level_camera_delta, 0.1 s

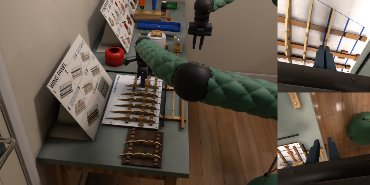R 308 711 1305, 0 100 -1, 99 0 -12, 21. L 37 841 1153, 0 100 1, 12 -1 99, 3. Camera 878, 1 61 79, 100 -2 0

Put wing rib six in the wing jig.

R500500500 L499503499500500500497
